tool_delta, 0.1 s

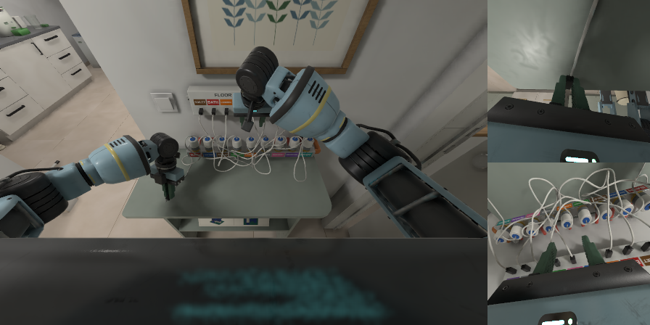R 27 333 445, 0 91 41, -100 0 -1, 50. L -291 570 307, -13 91 -38, 95 0 -32, 13. Base. Head 0 51. Camera 604, 0 77 63, 100 0 0

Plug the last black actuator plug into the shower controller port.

R530456504500507500500 L496512476490500477487 B500500500 E500499
